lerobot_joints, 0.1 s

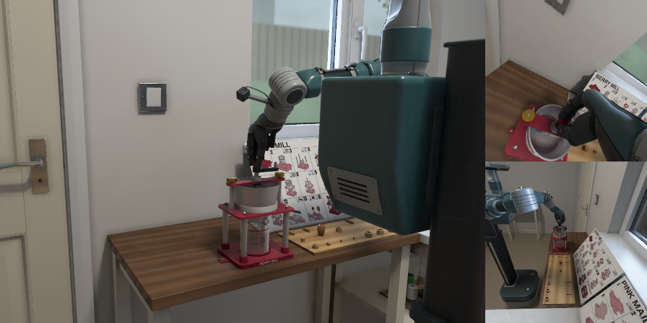R joints 109 32 -100 121 66 -84 102, 493 -4 257, 2 8 -100, 99 -17 1, 9, tips 15 33 124, 25 55 125, 6 60 125, -10 43 56, -22 42 51. Torso joints 674. Base. Camera -409 549 445, 86 -49 -18, -49 -87 2
{"j1.pos": 108.7, "j2.pos": 32.3, "j3.pos": -99.7, "j4.pos": 120.9, "j5.pos": 65.8, "j6.pos": -84.1, "j7.pos": 102.0, "grip.pos": 10, "thumb_x.pos": 15.0, "thumb_y.pos": 32.7, "thumb_z.pos": 124.3, "index_x.pos": 24.7, "index_y.pos": 54.7, "index_z.pos": 125.4, "middle_x.pos": 5.8, "middle_y.pos": 59.7, "middle_z.pos": 124.6, "ring_x.pos": -9.8, "ring_y.pos": 43.4, "ring_z.pos": 55.7, "little_x.pos": -21.7, "little_y.pos": 41.8, "little_z.pos": 50.8, "t1.pos": 674.2, "forward.pos": 0.0, "left.pos": 0.0, "turn_left.pos": 0.0}

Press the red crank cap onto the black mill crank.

{"j1.pos": 109.1, "j2.pos": 32.4, "j3.pos": -99.5, "j4.pos": 120.8, "j5.pos": 66.6, "j6.pos": -84.3, "j7.pos": 101.7, "grip.pos": 0, "thumb_x.pos": 17.2, "thumb_y.pos": 55.1, "thumb_z.pos": 116.5, "index_x.pos": 21.6, "index_y.pos": 44.0, "index_z.pos": 121.0, "middle_x.pos": 5.5, "middle_y.pos": 51.4, "middle_z.pos": 122.0, "ring_x.pos": -10.0, "ring_y.pos": 43.0, "ring_z.pos": 55.7, "little_x.pos": -21.3, "little_y.pos": 41.8, "little_z.pos": 50.8, "t1.pos": 674.2, "forward.pos": 0.1, "left.pos": 0.0, "turn_left.pos": 0.0}
